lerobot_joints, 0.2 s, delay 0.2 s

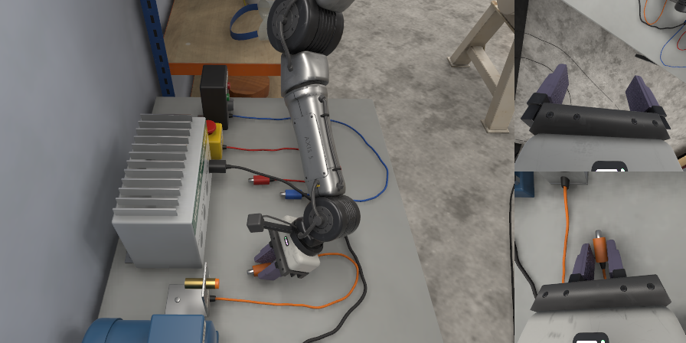R joints -8 33 -23 77 -11 -66 -69, 311 -485 901, 14 -60 -79, -98 -22 0, 23. L joints 71 17 -80 103 -111 80 11, 479 -54 1310, 11 -30 -95, -95 -32 -1, 94. Torso joints 693. Camera 623 -511 1569, -63 1 -78, 0 100 1
{"right_j1.pos": -7.6, "right_j2.pos": 32.9, "right_j3.pos": -23.3, "right_j4.pos": 76.7, "right_j5.pos": -10.9, "right_j6.pos": -66.1, "right_j7.pos": -69.1, "right_grip.pos": 25, "left_j1.pos": 71.0, "left_j2.pos": 17.2, "left_j3.pos": -79.8, "left_j4.pos": 102.7, "left_j5.pos": -111.3, "left_j6.pos": 79.5, "left_j7.pos": 11.4, "left_grip.pos": 100, "t1.pos": 693.4}

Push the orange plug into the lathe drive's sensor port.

{"right_j1.pos": -8.2, "right_j2.pos": 33.5, "right_j3.pos": -23.0, "right_j4.pos": 78.2, "right_j5.pos": -10.6, "right_j6.pos": -66.9, "right_j7.pos": -69.3, "right_grip.pos": 0, "left_j1.pos": 70.9, "left_j2.pos": 17.2, "left_j3.pos": -79.8, "left_j4.pos": 102.7, "left_j5.pos": -111.3, "left_j6.pos": 79.5, "left_j7.pos": 11.4, "left_grip.pos": 100, "t1.pos": 693.5}
